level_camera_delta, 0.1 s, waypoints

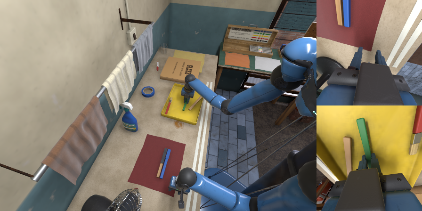R 215 980 910, 0 100 0, -94 0 35, 15. L 78 949 251, -17 99 5, 94 17 -28, 40. Base. Camera 1845, -1 75 66, 100 1 0

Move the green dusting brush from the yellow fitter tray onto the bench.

R500484498500499499485 L500501500 B500500500
